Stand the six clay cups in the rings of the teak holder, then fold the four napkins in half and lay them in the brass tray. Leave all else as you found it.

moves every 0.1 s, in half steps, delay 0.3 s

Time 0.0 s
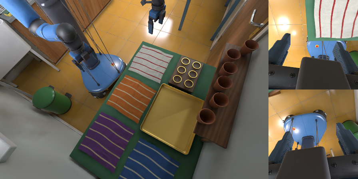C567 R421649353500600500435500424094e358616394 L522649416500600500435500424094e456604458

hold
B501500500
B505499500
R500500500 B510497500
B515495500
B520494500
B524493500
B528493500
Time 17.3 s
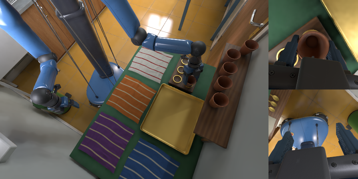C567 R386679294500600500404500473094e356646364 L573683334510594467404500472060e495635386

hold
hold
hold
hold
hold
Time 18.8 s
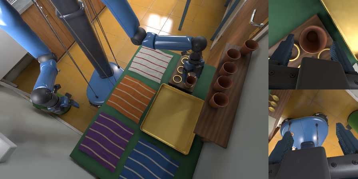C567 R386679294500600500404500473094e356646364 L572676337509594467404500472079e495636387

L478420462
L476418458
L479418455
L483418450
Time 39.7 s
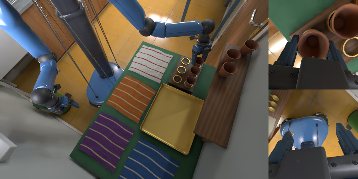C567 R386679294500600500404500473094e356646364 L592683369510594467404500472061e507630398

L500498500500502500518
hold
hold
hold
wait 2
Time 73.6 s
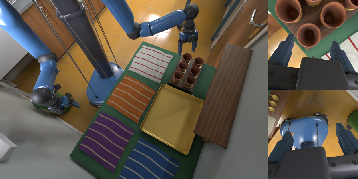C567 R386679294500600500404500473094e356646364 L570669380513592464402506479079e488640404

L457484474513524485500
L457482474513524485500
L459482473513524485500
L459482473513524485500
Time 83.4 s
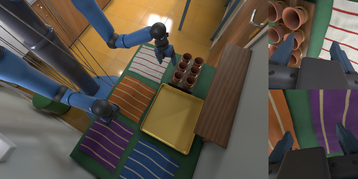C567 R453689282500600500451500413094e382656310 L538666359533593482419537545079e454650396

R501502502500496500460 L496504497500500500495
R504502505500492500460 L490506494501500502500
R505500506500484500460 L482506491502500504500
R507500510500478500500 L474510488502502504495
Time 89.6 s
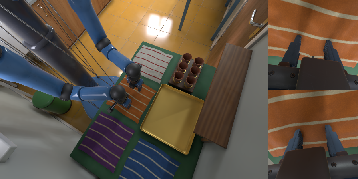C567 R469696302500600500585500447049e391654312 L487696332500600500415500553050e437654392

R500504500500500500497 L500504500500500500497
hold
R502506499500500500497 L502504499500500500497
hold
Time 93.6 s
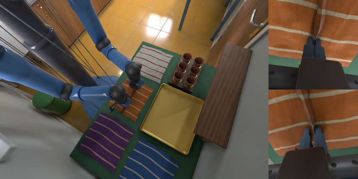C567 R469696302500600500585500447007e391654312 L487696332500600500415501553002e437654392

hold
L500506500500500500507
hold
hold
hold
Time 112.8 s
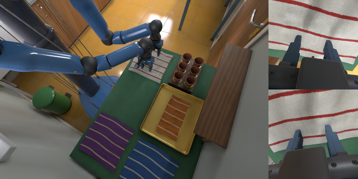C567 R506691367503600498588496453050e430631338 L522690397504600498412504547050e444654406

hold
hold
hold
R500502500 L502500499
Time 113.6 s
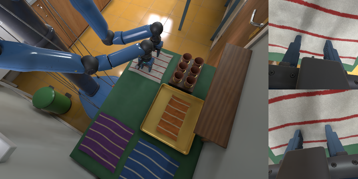C567 R505694368500600500588500453050e431629338 L522694399501600500412500547050e444654407

R498506501 L498504501
R500506500 L498504501
R500508500 L500506500
R500508500 L500506500
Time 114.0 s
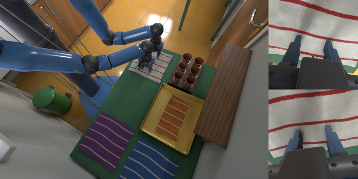C567 R506696368500600500588500453050e431629338 L522695398501600500412500547050e444654406

L500506500
L503506501
L503508501
R500506500
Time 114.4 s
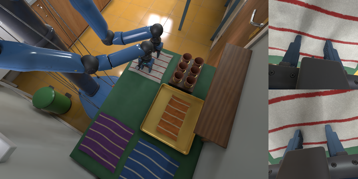C567 R506696368500600500588500453050e432629338 L522696398501600501412501547050e444654406

L502506499
L502506499500500500500
hold
hold
R500506500500500500497 L501506502500500500497
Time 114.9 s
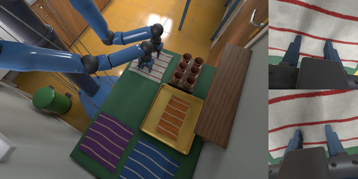C567 R506696368500600500588500453050e432629338 L522696398500600501412500547050e445654406

R500508500
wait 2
R500506500500500500497
L502506499500500500497
R502508499500500500497
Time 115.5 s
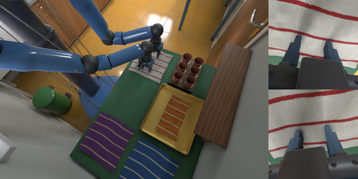C567 R506696368500600500588500453048e432629338 L522696398500600500412500547048e444654406

L502506499500500500497
R500506500500500500497
L503506501500500500497
R502508499500500500497
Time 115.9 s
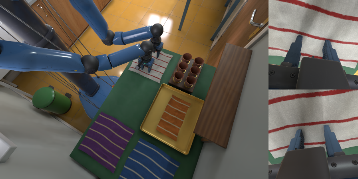C567 R506696368500600500588500453044e432628338 L522696398500600500412500547044e445654406

L500506500500500500497
R499508498500500500497
R499506498 L502506499500500500497
R501506497500500500497
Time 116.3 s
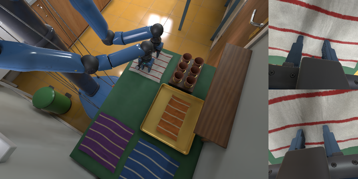C567 R506696368500600500588500453040e432628338 L522696398500600500412500547040e445654406

R502508499 L502506499500500500497
R502508499498500501497
L501506502500500500497
R499506498500500500497
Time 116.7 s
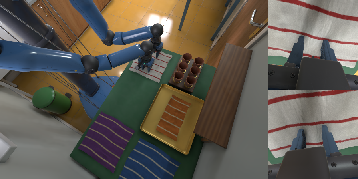C567 R506696368500600500588500453036e432629338 L522696398500600500412500547036e445654406

L502508499500500500497
R501508497500500500497 L502506499
L502506499500500500497
R501508497500500500497
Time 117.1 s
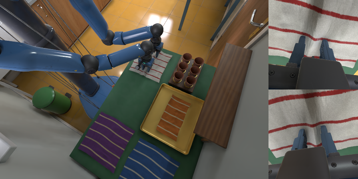C567 R506696368500600500588500453032e432628339 L522696398500600500412500547033e444654406

L502506499500500500497
R502508499500500500497
L500506500500500500497
R499506498500500500497
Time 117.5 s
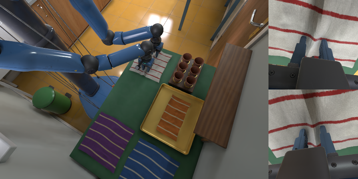C567 R506696368500600500588500453029e432629338 L522696398500600500412500547029e445654406

L502506499500500500497
R499508498498500501497
L502506499500500500497
R502508499500500500497
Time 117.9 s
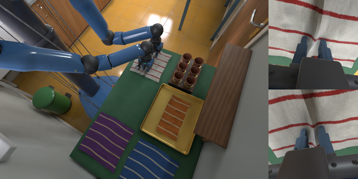C567 R506696368500600500588500453025e432629338 L522696398500600500412500547025e444654406

L503506501500500500497
R501508497500500500497
L502506499500500500497
R501506497500500500497
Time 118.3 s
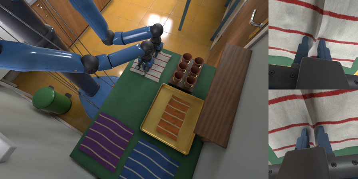C567 R505696368500600500588500453021e432628339 L522696398500600500412500547021e445654406

L500506500500500500497
R499508498500500500497
L502506499500500500497
R500508500498500501497
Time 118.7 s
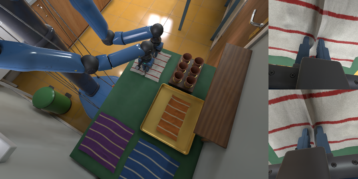C567 R506696368500600500588500453018e432629338 L522696398500600500412500547017e445654406

L503506501500500500497
R501508497500500500497
L502506499500500500497
R501508497500500500497
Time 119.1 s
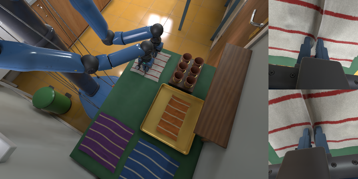C567 R505696368500600500588500453014e432628339 L522696398500600500412500547013e445654406

L500506500500500500497
R501508497500500500497
L502506499500500500497
R502508499500500500497
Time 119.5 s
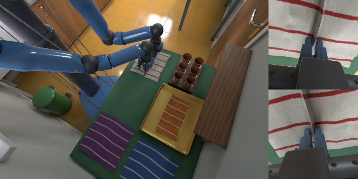C567 R506696368500600500588500453010e432629338 L522696398500600500412500547007e445654406

hold
hold
hold
R499506498
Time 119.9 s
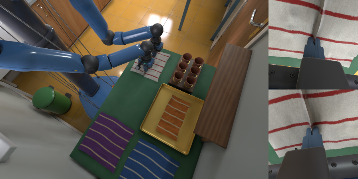C567 R506696368500600500588500453002e432629338 L522696398500600500412500547002e444654406

R499508498500500500507
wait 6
R499498498497500499504 L501498502499500498497
R499490498 L501490502498500496500
R500480500498502496500 L502480499497500495500
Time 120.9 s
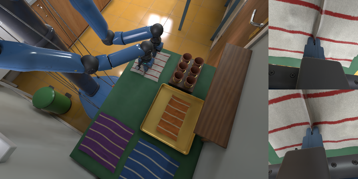C567 R506696368501600500588500453002e432629338 L522696398500600500412500547002e444654406

R499474498497502495500 L500474500497500493504
R499472498495500494500 L500472500497500493500
R501472497494500492500 L502472499497502493500
R503470496493500490500 L505468497494502492500
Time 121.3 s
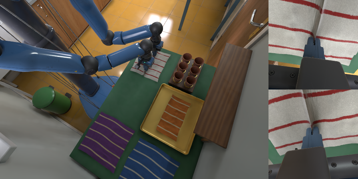C567 R506693368503600499588497452002e430630338 L523693398503600499412504547002e443654407

R505466497492500488500 L505464497492500488500
R505464497492500488500 L506464499493500486500
R505464496492500488500 L506464499494500487500
R504464494492500488500 L505462496494500487500
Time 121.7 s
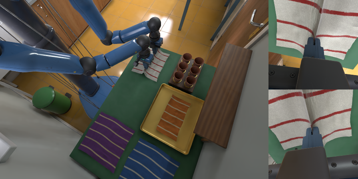C567 R506687367510599494587489453002e428632339 L523686398510599494413511547002e442654407

R506464493492500488500 L506462493494500487500
R507462488491500486500 L508462489493500486500
R508460483493500486500 L508460485491500486500
R507458477494500487500 L508458479492500488500
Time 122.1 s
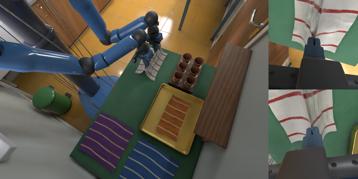C567 R507678366519598489586478453002e425634339 L524678397520597490414522547002e440655408

R509458472492502488500 L509456472494500487500
R509458467492502488500 L511458466494500487500
R508460465492500488500 L511460466494500487500
R507464468493500490500 L510464469495500489500
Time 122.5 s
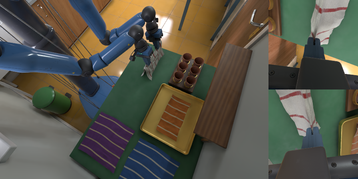C567 R509669362529594484583467455002e423636339 L526669393529594484417533545002e440655408

R507470472494500492500 L508468474494500492500
R506478480495500494500 L504476480495500494500
R504484485 L503484488497500495500
R501492493499500498500 L502492495
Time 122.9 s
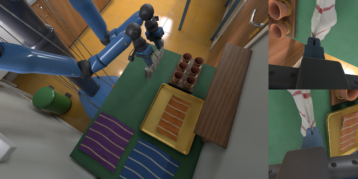C567 R511661355537591480580458456002e422637337 L528661386537591480420542544002e442654406

hold
hold
hold
hold
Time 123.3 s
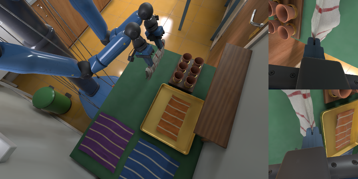C567 R512658353539589478579455457002e422638336 L529658384540589478422545543002e442654406

L500500500
hold
hold
R497498488499500498500 L498500490499500498500
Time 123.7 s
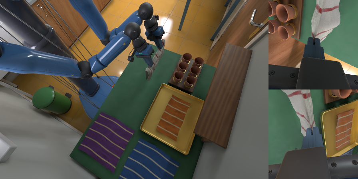C567 R512658353539589478579455457002e422638336 L529658384540589478422545543002e443654406

R493498477498500496500 L493498477498500496500
R488498459497500495500 L489496459497500495500
R482496444495500494500 L485496445497500495500
R483494435495500494500 L482496438497500493500
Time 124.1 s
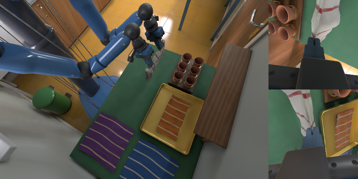C567 R512658351540589478578454457002e421638336 L528658382540589478422546543002e442654406

R481496432497502493500 L482496433496500491500
R481496432496502491500 L482496433494500492500
R481496432494500492500 L482496433495500494500
R481496432494500492500 L482496433497500493500
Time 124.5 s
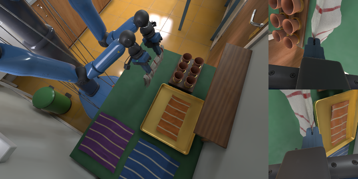C567 R508657339544586476576450459002e416643331 L525657370545586476424551541002e439655404

R481496432494500492500 L482496433496500491500
R481496432494502492500 L482496433496500491500
R482496433494502492500 L484496433496500491500
R488494433496500491500 L490496432494500492500
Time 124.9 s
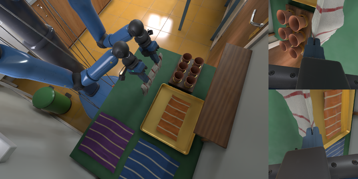C567 R504656324550582473572443461002e409648324 L521657355550583473427556540002e436655402

R495496429496500491500 L498496430493500490500
R507498430493500490500 L508496432494500487500
R517496432492500488500 L518498434494500487500
R527498434491500486500 L529498435492500488500
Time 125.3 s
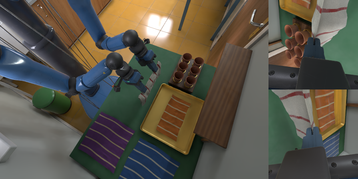C567 R501655309555578470568437462002e402651319 L518656340555578470431563537002e435655400

R535500439491502486500 L538500440491500486500
R541498441491502486500 L544500444493498486500
R542498445493500486500 L547498445493498486500
R545500446493500486500 L548498447493500486500
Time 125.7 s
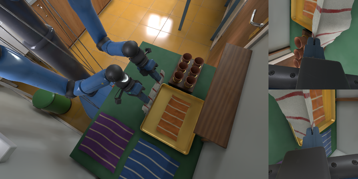C567 R506655294562571466562429466002e399652315 L523655325562571466438570534002e437654395

R548500447491500485500 L549500450491500486500
R550500452491500485500 L552502456491500486500
R549502459491500486500 L553504462493500486500
R552502465494500487500 L554504465493500486500
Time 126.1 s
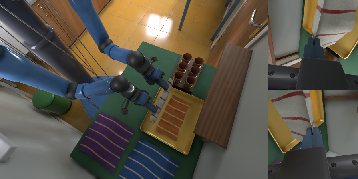C567 R515655282569562462554422470002e402651312 L532655312569562463445578530002e442652388

R553504466494500487500 L554506470493500486500
R554504468491500486500 L555506472493498486500
R553506471492502488500 L556506474494498487500
R548508475495502489500 L552508478495500489500
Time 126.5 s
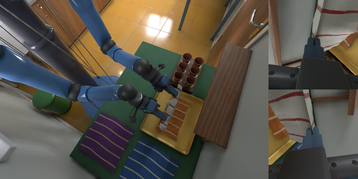C567 R527656273575553459546415475002e406649309 L544656303575553459454585525002e447649383

R543508478496500491500 L546508480496500491500
R537506480497500493500 L542508485497498493500
R532506483497500495500 L536508487497498495500
R530508484497500495500 L532508489497500495500
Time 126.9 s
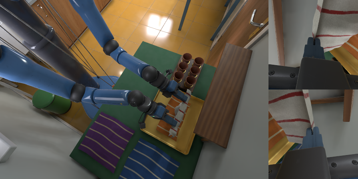C567 R538658267579544457539410479002e413646307 L555658297579544457461590521002e452646379

R528508485 L532508489
R529508486498500496500 L532510489499498498500
R528510485 L532510489499498498500
R530510484 L532512489499500498500
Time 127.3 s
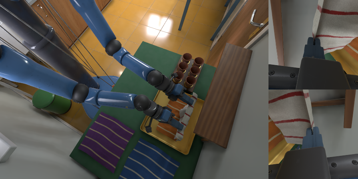C567 R545660262581540456535408481002e419642305 L562660293580540456465592519002e457643375

R528510485499502498500 L531512490499500498500
R522508490 L525510493499498498500
R514506493 L519506498
R507502497500500500500 L512502501
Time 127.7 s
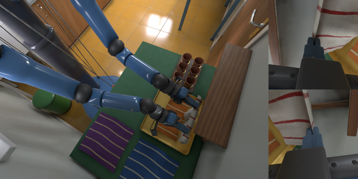C567 R551662259581538456533408482002e425638303 L568662289581538455467592518002e462639371

hold
hold
hold
hold
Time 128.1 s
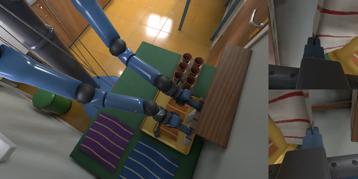C567 R554663257581537456533407482002e428635301 L571664288581538455467593518002e465636369

hold
hold
hold
hold
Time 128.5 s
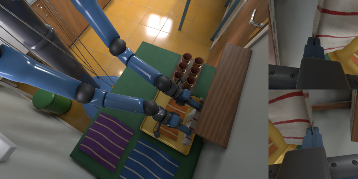C567 R554663257581537456533407482002e428635301 L571664288581538455467593518002e465636369

hold
hold
hold
hold
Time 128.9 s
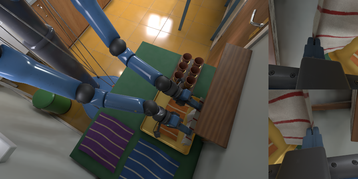C567 R554663257581537456533407482002e428635301 L571663288581538455467593518002e465636369

hold
R494504505 L496504511
R487508510502500504500 L487510515504498503500
R482512513503500505500 L482514517504498505500
R478514515503500505500 L480514518503500505500
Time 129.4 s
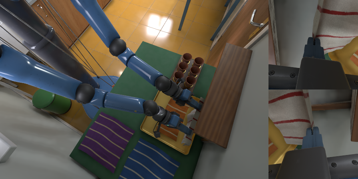C567 R554663257581537456533407482002e428635301 L571664288581537455467593518002e465636369

R476516516503500505500 L480514518503500505500
R479516517503500505500 L480516518504498505500
R480516514503502507500 L479518517504498505500
R478518515503502507500 L479520517503498507500
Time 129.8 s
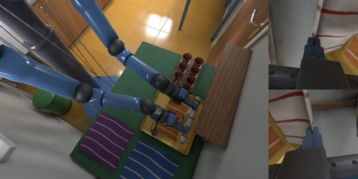C567 R550666260580541456536409481002e425637302 L566666291580541456464591520002e462639371

R478518515505500506500 L481518516504500509500
R477520513506500508500 L478518515504500509500
R477518513504500509500 L478518515504500509500
R477520513505500511500 L479520512506500508500
